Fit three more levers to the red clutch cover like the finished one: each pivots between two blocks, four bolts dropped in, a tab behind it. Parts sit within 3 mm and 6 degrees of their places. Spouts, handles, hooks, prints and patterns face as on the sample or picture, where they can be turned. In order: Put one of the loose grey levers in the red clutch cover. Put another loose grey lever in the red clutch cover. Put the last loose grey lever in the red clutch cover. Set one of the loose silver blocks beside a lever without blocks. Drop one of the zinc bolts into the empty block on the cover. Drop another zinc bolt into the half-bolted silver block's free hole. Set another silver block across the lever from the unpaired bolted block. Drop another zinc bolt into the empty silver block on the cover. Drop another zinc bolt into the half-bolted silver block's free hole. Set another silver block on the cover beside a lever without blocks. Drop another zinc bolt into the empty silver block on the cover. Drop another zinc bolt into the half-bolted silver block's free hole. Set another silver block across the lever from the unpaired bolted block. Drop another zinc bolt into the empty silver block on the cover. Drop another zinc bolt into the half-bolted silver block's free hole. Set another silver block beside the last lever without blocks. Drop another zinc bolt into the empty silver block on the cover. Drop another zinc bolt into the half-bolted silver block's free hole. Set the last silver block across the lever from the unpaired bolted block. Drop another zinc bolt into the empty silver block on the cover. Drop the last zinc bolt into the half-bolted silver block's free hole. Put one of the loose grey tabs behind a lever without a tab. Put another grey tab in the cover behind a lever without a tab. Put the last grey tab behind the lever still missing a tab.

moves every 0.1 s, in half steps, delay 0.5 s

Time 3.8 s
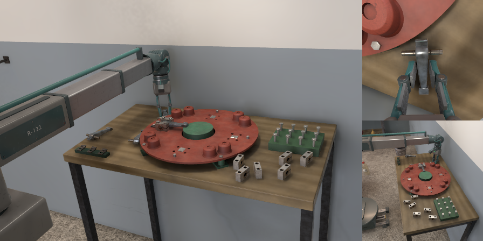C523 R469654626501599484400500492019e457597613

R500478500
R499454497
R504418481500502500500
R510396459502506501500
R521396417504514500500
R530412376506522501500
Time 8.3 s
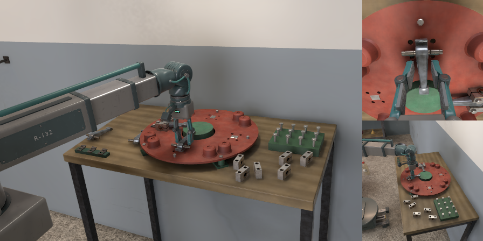C523 R490644543500600500411500545032e471588526

R417470551496504502500
R387484571494506503500
R366494584494506503500
R355498589493508505500
R350500591493508505500
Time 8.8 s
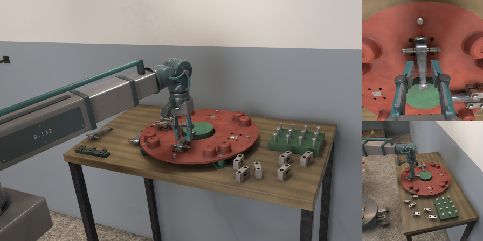C523 R489640543500600500411500545034e471585527

R349500592493508505500
R349500592493508505500
R348500594493508505500
R349500592494510506500
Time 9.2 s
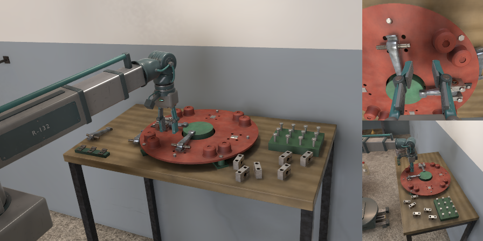C523 R475637552499600497412500547036e459582535

R348500594494510506500
R349502592493510508500
R349510592493508508500
R360530585494508506500
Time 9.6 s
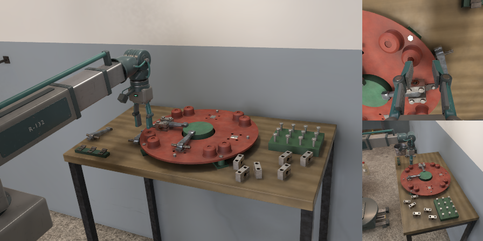C523 R452637567497600493414501551036e440582549

R375552575495506504500
R410562554
R445558535498502503500
R474538517
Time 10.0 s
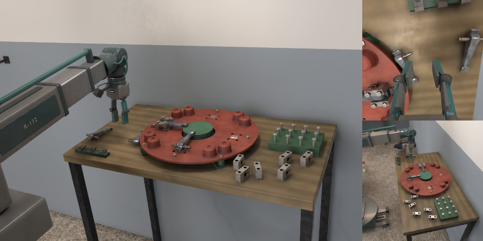C523 R429637581494599490417501555036e422582564

hold
hold
hold
hold
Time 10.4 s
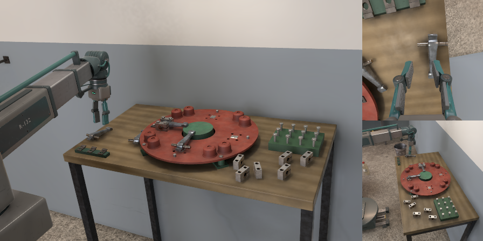C523 R409643593491599487419501558036e407587576

R498506499
R498514499
R498526496
R496534495
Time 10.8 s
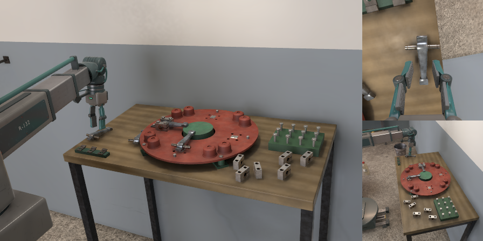C523 R405647595490599486419500559036e405592579

R496534495
R498528496
hold
hold
R500504500
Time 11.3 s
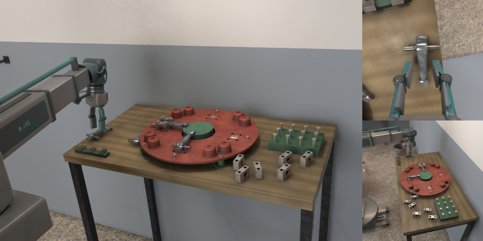C523 R405649595490599487419500559036e405593578

R500502500500500500474
hold
hold
hold
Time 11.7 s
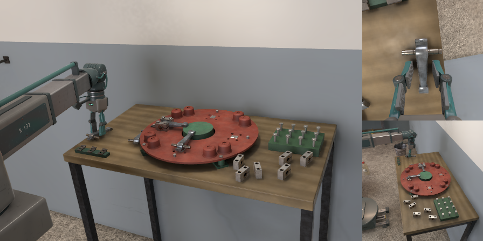C523 R405654594490599487419500559036e404597578

hold
hold
hold
hold
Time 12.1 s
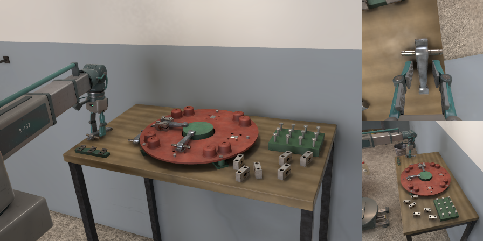C523 R405654594490599487419500559035e404597578

hold
hold
R498478499
R501454498500502500500
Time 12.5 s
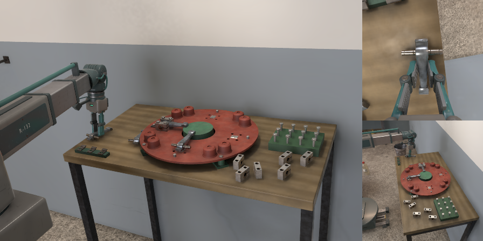C523 R405654594490599487419500559019e404597578

R513420498500512500500
R532396500501524498500
R567396500501552498500
R602412499502578497500
R634442497503602495500
R650470497503616495500
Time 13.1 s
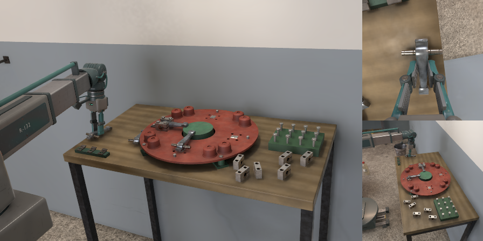C523 R405652594490599487419500559019e404596577

R657486497502624492500
R662496497502626492500
R662498497500628493500
R663498495500628493500
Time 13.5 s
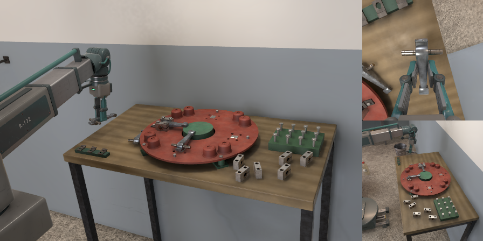C523 R412637594489599490433500574019e412583576

R663498495497628494500
R663498495495628493500
R663500495495628493500
R662500497494628494500
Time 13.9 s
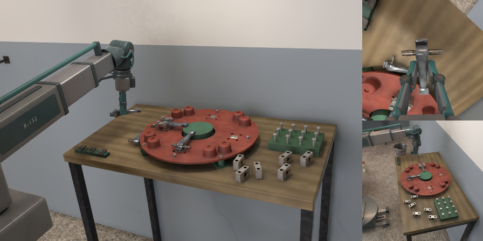C523 R436634594488599499490500599019e432579572

R663498495494628494500
R663498495493626496500
R663498495492626498500
R658500495494624499500
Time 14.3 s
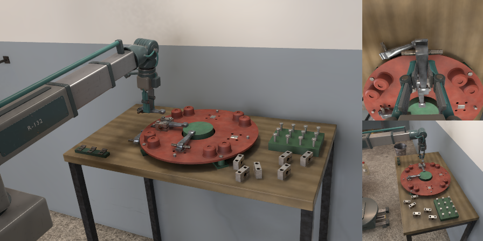C523 R461634593492600504554501584019e452579570

R642504495494612499500
R619512495496594500500
R581524496496564500500
R548532498498538499500
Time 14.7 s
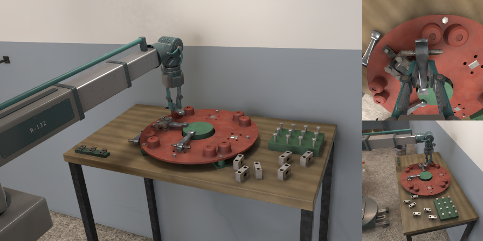C523 R485634593498600504595501531019e471579571

R522528499
hold
R502506501500502500500
R500500500
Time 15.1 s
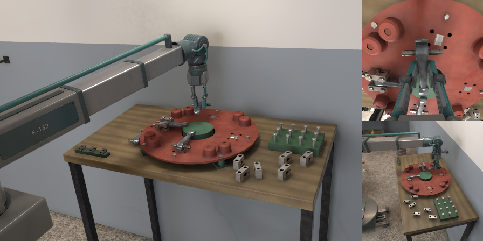C523 R508634592500600501596500471019e491579573

hold
hold
R500502500
R501508503
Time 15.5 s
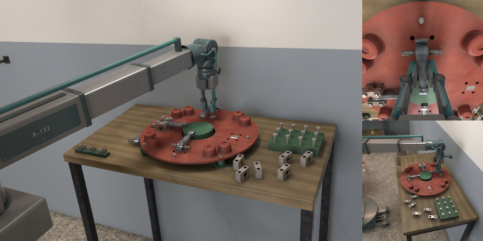C523 R514639592500600500590500456019e497583574

R501516503
R501524503
R500524500
R500520500
hold
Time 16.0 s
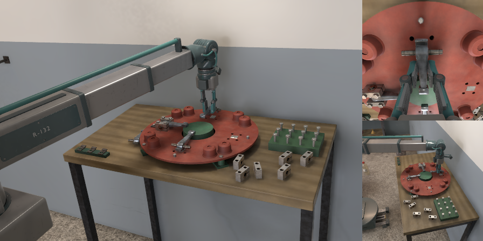C523 R514639592500600500590500455019e497584574

hold
hold
hold
R500500500500500500513
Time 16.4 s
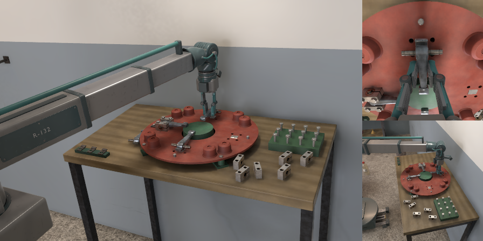C523 R514642592500600500590500456019e497586574

hold
hold
hold
hold
hold
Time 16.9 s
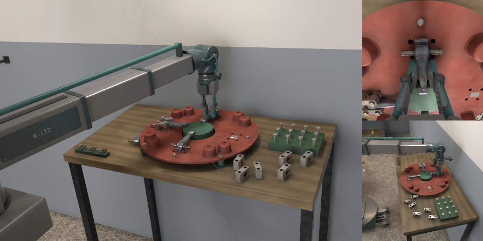C523 R514644592500600500590500456019e497588574

hold
hold
R498480499
R494462499500498500487
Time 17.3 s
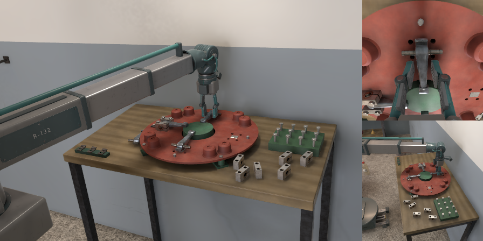C523 R514644592500600500590500456032e497588574

R470454492500482500500
R439460485500462500500
R395474473500432500500
R359486464500406500500
R335494457500386500500
R325498455500376500500
R320500455500372500500
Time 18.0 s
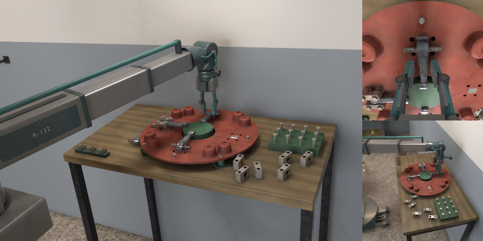C523 R513640592500600500590500457027e496584574

R320500455500370500500
R320500455499370502500
R320500455499372502500
R326504456499378502500
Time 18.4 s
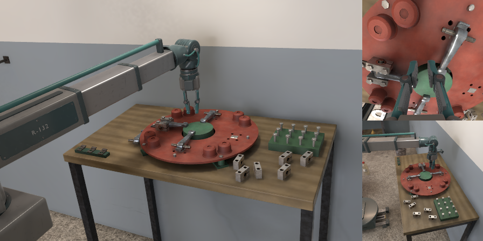C523 R495637587500600500600500498019e479582568

R340514460499390502500
R378540468499418502500
R420566479499446502500
R458576489
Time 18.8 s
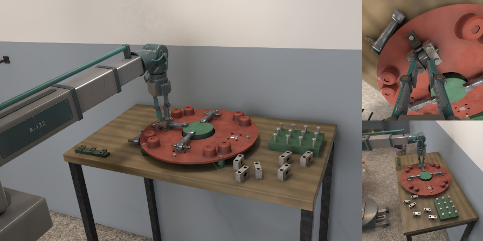C523 R468637581501600500579499561019e453582560

R481568496
R494544499502496501500
hold
hold
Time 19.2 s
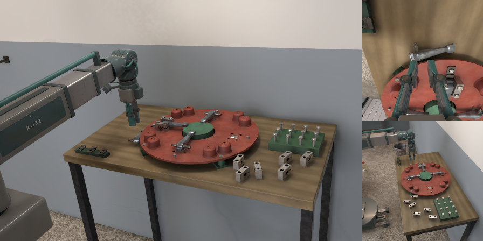C523 R442639574501600500531500595019e430584553

hold
hold
R500510500
R503520499
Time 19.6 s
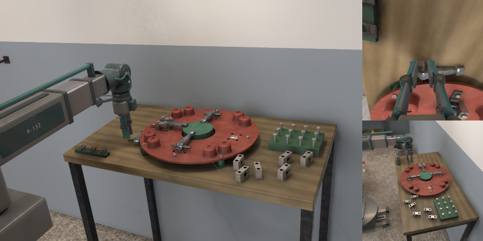C523 R437649573500600500519500598019e426592551

R503528499
R503530499
R502522501
hold
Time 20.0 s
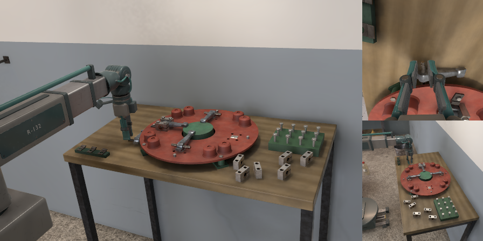C523 R437650573500600500519500598019e426593551

hold
hold
R500500500500500500481
hold
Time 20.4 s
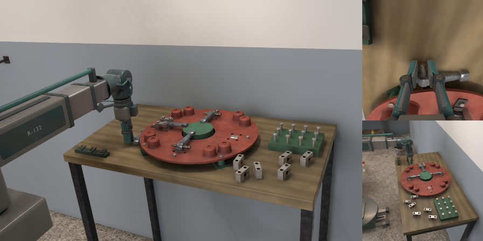C523 R438654573500600500519500598019e426596551

hold
hold
hold
hold
hold
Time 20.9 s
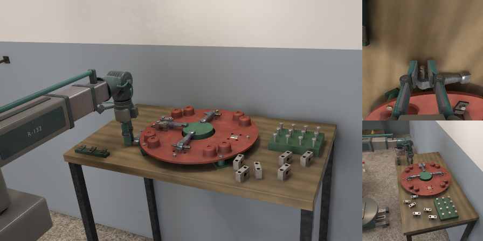C523 R438655573500600500519500598019e426597551

hold
R493500500
R486500501
R471500502
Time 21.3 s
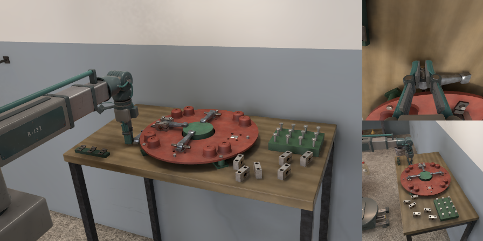C523 R438655573500600500519500598010e426597551

R461500503
R461500503
R471500502
R483500502
R490500501500500500511
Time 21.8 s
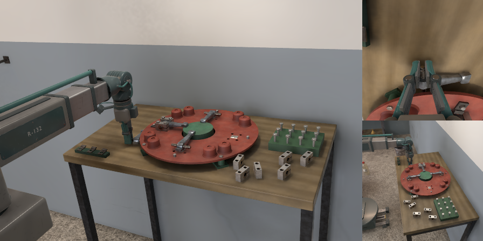C523 R437655573500600500519500598009e426597551

hold
hold
R500500500
hold
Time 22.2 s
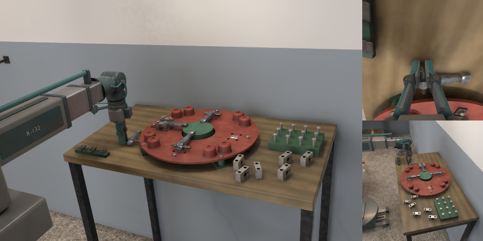C523 R432655574500600500519500598009e421597551

hold
hold
hold
R500482500
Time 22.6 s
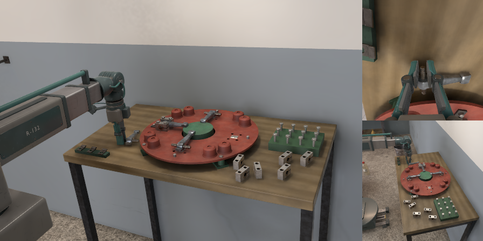C523 R430655574500600500519500598020e420597551

R500466500500498500500
R500456500500494500500
R502458501499488502515
R505470503500468504500
R509484508500444507500
R514494513499418509500
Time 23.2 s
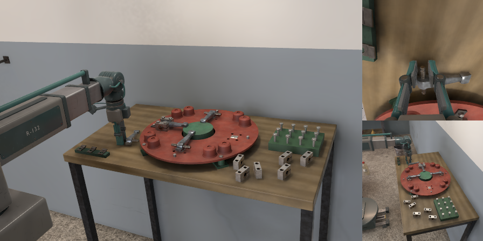C523 R431655574500600500519500598021e420597551

R519498516498400511500
R524498519497390510500
R529500522496386511500
R529500522494384510500
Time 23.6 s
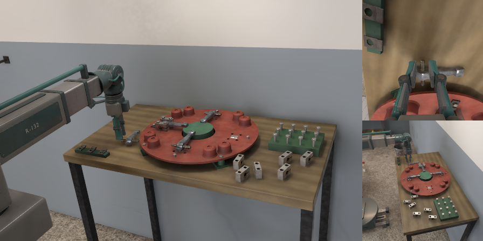C523 R431649574499600500513500599027e421592551

R529500522492384509500
R526500520490386508500
R521500515490394506500
R516500512491414504500
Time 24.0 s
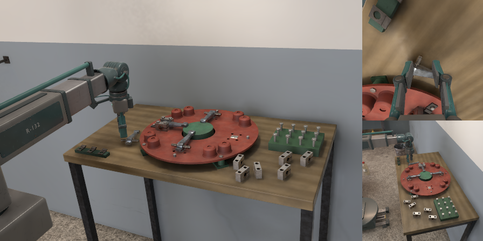C523 R433648576495600498467500594036e425591554

R510500506494436503500
R507500504496462502500
hold
R502500501500492500500
